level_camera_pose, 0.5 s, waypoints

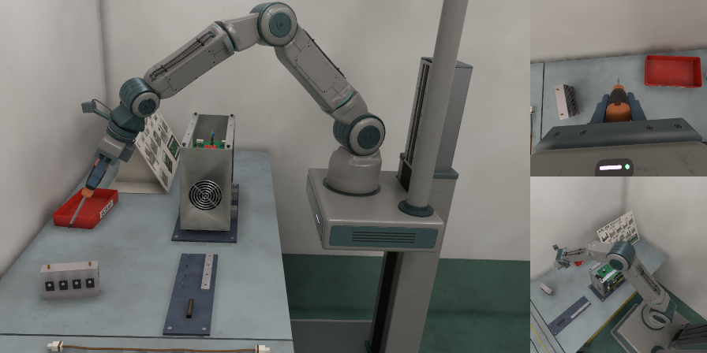R -370 447 1038, -49 87 -2, -4 0 100, 31. Base. Camera 639, 2 38 93, 100 -6 0
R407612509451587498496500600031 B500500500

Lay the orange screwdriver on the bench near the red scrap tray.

R400628509442581498496500600022
